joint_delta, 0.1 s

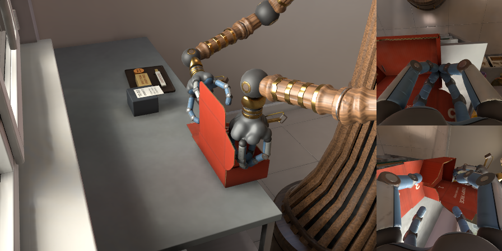R joints 79 43 -102 83 114 -69 -57, 577 -185 890, 2 93 -38, 65 27 71, 116, tips 0 -68 179, 68 0 179, 0 68 179, -68 0 179. L joints 43 65 -109 104 61 -79 21, 586 124 880, 0 0 -100, -68 73 0, 8, tips 0 13 174, 14 -1 175, 0 -14 175, -16 2 176. Torso joints 481. Base. Camera 1089 982 1675, -28 -78 -56, -94 33 0

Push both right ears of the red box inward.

R499498501496500499496501t500500500i500500500m500500500r500500500 L502500498500498501499524t500514505i512500504m500490504r487497503 B500500500
